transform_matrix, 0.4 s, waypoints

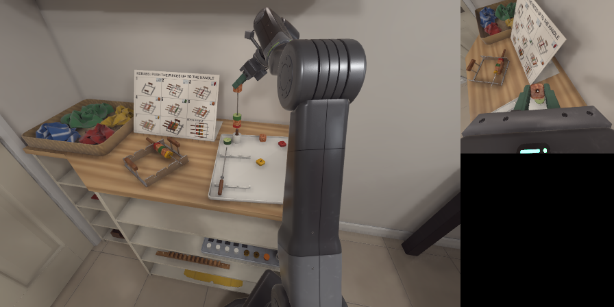R 503 517 401, -10 66 -74, 99 16 0, 28. Base. Head 40 39. Camera -103 56 673, 60 49 -63, 64 -77 0
matrix: -0.117 0.988 -0.104 0.503 0.733 0.156 0.662 0.517 0.670 0.002 -0.742 0.401; gripper: 0.028
base: 0.000 0.000 0.000
head: 0.691 0.681

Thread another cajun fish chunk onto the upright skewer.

matrix: -0.117 0.988 -0.104 0.503 0.734 0.156 0.662 0.517 0.670 0.001 -0.743 0.330; gripper: 0.018
head: 0.689 0.681
